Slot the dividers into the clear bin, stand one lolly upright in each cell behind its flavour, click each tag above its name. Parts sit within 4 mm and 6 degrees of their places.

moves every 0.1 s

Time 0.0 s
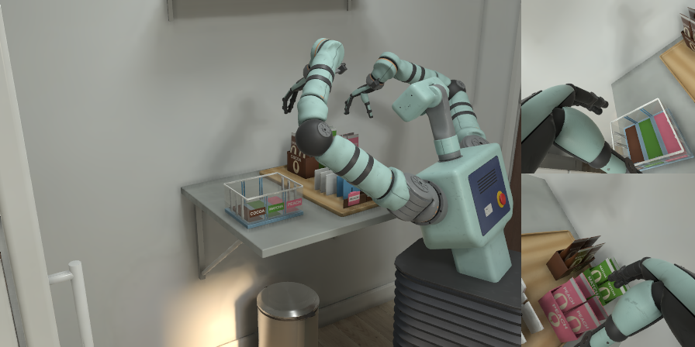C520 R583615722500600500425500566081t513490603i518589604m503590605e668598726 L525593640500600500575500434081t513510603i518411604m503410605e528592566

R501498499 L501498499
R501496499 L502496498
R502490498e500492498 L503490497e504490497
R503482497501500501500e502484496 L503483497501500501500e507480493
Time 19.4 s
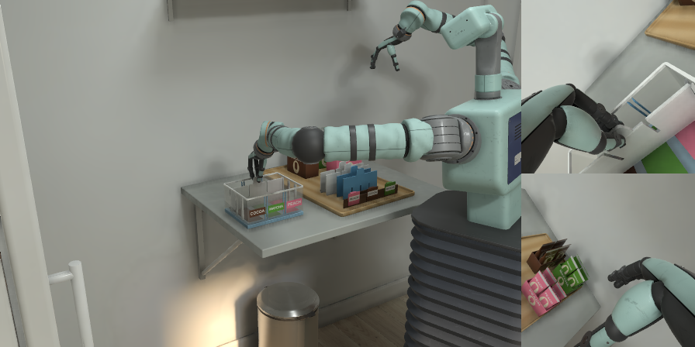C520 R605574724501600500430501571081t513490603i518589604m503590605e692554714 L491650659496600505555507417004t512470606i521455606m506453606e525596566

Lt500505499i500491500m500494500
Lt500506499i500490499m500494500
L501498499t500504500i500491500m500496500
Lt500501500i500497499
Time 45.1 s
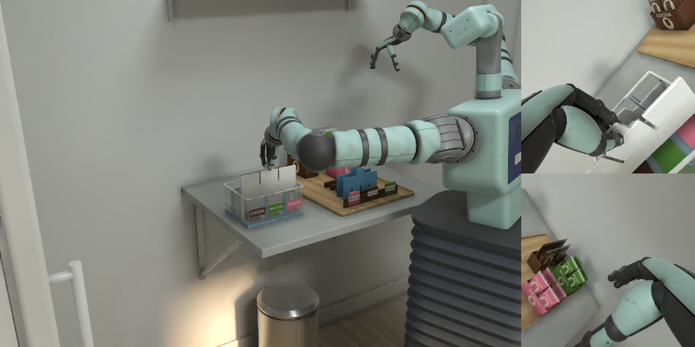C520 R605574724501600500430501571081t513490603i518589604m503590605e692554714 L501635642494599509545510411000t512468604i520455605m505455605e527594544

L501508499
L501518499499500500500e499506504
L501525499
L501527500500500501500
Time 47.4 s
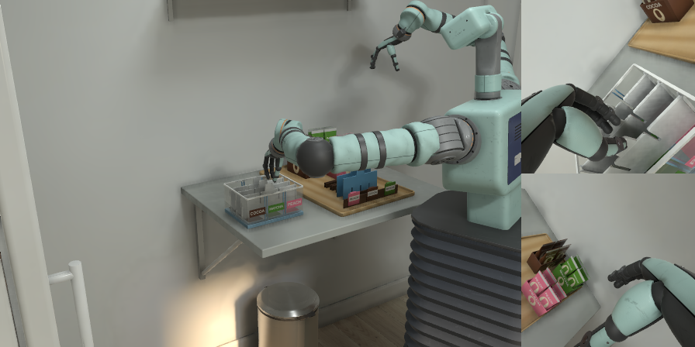C520 R605574724501600500430501571081t513490603i518589604m503590605e692554714 L504643644493600507545509411014t513474604i520447606m505447606e527597547

L529474515498499503500
L536482519498499503500
L541491522498499503500
L543496524497499504500
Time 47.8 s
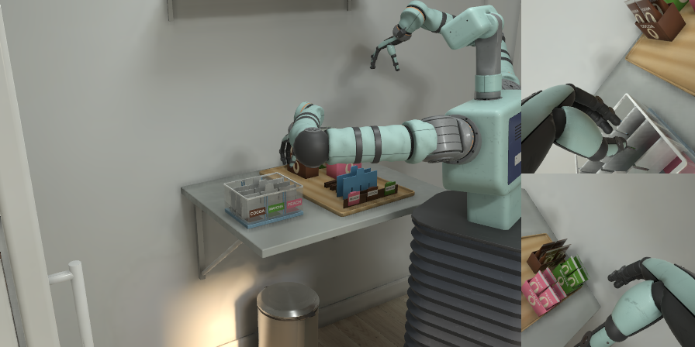C520 R605574724501600500430501571081t513490603i518589604m503590605e692554714 L519635653488599504546509412014t513474604i520447606m505447606e525594556

L544498525497499504500
L544498524497499504500
L544499523497499504500
L545499524497498504500
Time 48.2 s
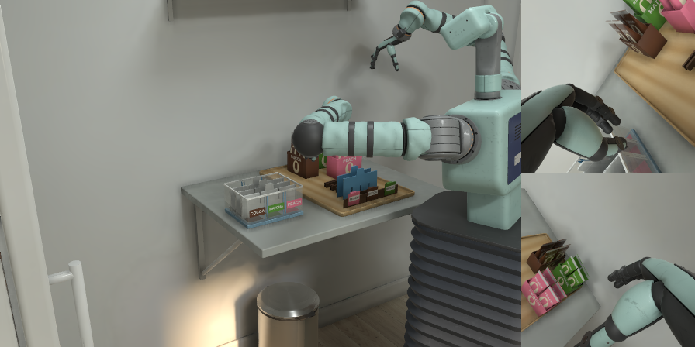C520 R605574724501600500430501571081t513490603i518589604m503590605e692554714 L537635665482598498547507412014t513474604i520447606m505447606e527594576

L545499524498498504500
L544499523498499503500
L543499523497499503500
L542501522497499504500
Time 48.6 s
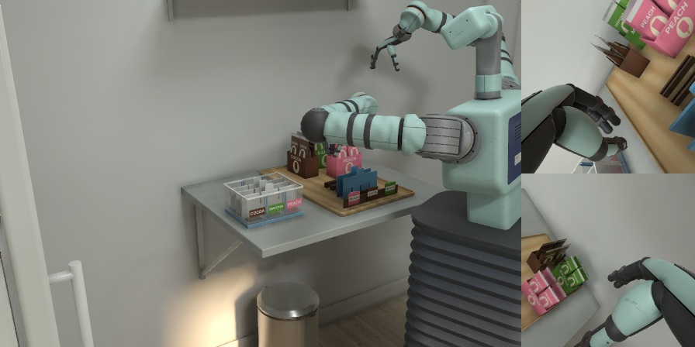C520 R605574724501600500430501571081t513490603i518589604m503590605e692554714 L556635676477597493549506413014t513474604i520447606m505447606e534591598

L540504521498499504500
L534511518499499503500
L528518514499500502500
L521520510499500501500
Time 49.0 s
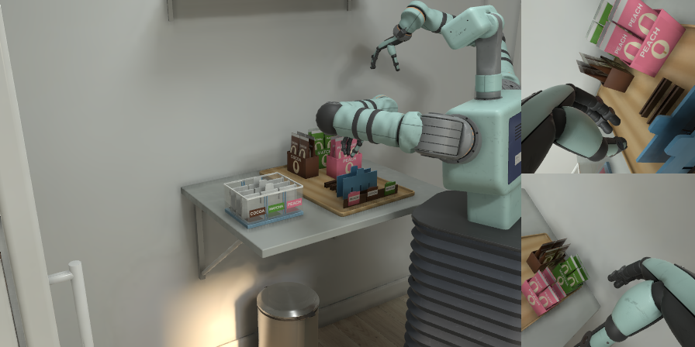C520 R605574724501600500430501571081t513490603i518589604m503590605e692554714 L571641686472595489550505414014t513474604i520447606m505447606e546592614

L514519506499500501500
L507511502
hold
L501499498
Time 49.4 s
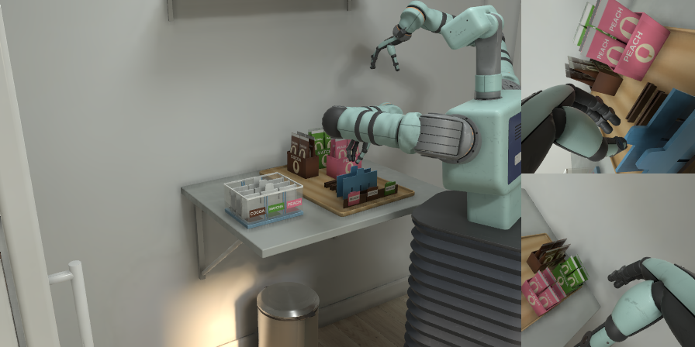C520 R605574724501600500430501571081t513490603i518589604m503590605e692554714 L575646688471595488550505414014t513474604i520447606m505447606e550595617

hold
L500499499
L500505499
L500512498t500497500i500503500m500503500
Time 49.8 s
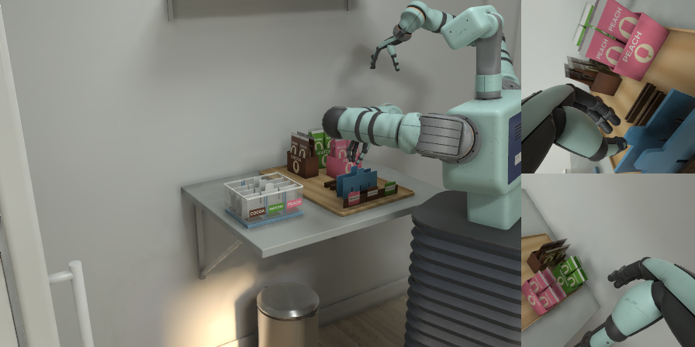C520 R605574724501600500430501571081t513490603i518589604m503590605e692554714 L575648688471595488550505414014t513474604i520447606m505447606e550596617

L500513498t500495500i500506500m500505500
L500511498t500495500m500505500
L500506499t500495500i500506500m500506500
Lt500495500i500506500m500506500
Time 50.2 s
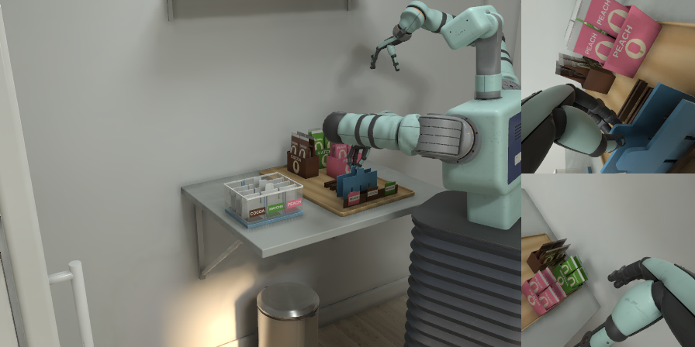C520 R605574724501600500430501571081t513490603i518589604m503590605e692554714 L575653688471595488550505414004t513469605i520453606m505453606e550599617

Lt500495500i500506500m500506500
L500498498t500497499i499502499m500501499
Lt501492497i498503498m500502498
Li499502498
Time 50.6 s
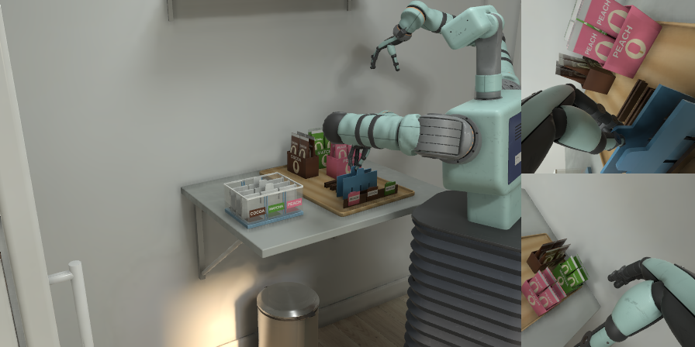C520 R605574724501600500430501571081t513490603i518589604m503590605e692554714 L575653688471595488550505414000t513469605i520456606m505455605e550599617

Lt501488496i499504498m500505498
Lt501489497
hold
L499498498
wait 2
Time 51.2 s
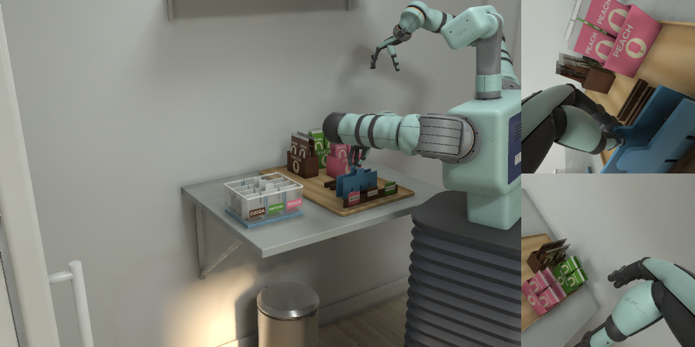C520 R605574724501600500430501571081t513490603i518589604m503590605e692554714 L575653688471595488550505414000t512469605i520457606m506456605e550599617

hold
L500493499
L500486498
L498475497500501500500
